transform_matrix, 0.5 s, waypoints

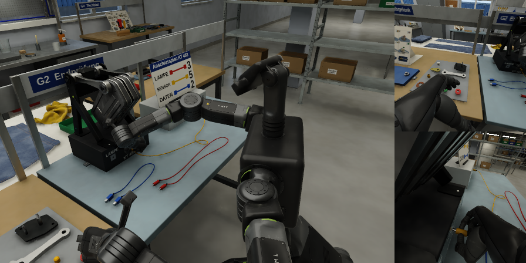R 639 -157 46, 44 -16 -89, -34 -94 0, 1, tips 15 35 106, 18 57 108, 6 45 63, -10 43 56, -22 42 51. L 377 371 171, 11 -64 -76, -98 -17 0, 96, tips 15 12 123, 21 -106 124, 4 -106 125, -13 -107 122, -28 -104 102. Base. Camera 20 753 757, 27 -82 -50, -95 -31 0
right matrix: 0.834 -0.340 0.435 0.639 -0.301 -0.941 -0.158 -0.157 0.463 0.000 -0.886 0.046; gripper: 0.001; thumb: 0.015 0.035 0.106; index: 0.018 0.057 0.108; middle: 0.006 0.045 0.063; ring: -0.010 0.043 0.056; little: -0.022 0.042 0.051
left matrix: 0.131 -0.985 0.114 0.377 -0.753 -0.173 -0.635 0.371 0.645 -0.002 -0.764 0.171; gripper: 0.096; thumb: 0.015 0.012 0.123; index: 0.021 -0.106 0.124; middle: 0.004 -0.106 0.125; ring: -0.013 -0.107 0.122; little: -0.028 -0.104 0.102
base: 0.000 0.000 0.000

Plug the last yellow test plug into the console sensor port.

right matrix: 0.832 -0.339 0.440 0.653 -0.300 -0.941 -0.158 -0.162 0.467 -0.001 -0.884 0.047; gripper: 0.000; thumb: 0.021 0.059 0.090; index: 0.024 0.034 0.090; middle: 0.006 0.045 0.062; ring: -0.010 0.044 0.056
left matrix: 0.132 -0.985 0.112 0.379 -0.753 -0.173 -0.634 0.371 0.644 -0.001 -0.765 0.171
